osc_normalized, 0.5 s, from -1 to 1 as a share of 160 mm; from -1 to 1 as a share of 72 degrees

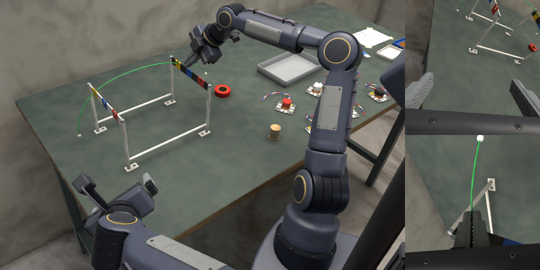R 526 -499 169, 59 -6 -81, -65 55 -52, 1. L 451 75 192, 42 -73 -54, -63 -66 41, 110. Camera 167 482 778, 22 -72 -66, -95 -32 4

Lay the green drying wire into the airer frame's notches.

[0.005, 0.000, -0.029, 0.111, -0.062, 0.045, 0.95, 0.000, 0.000, 0.000, 0.000, 0.000, 0.000, -1.00]
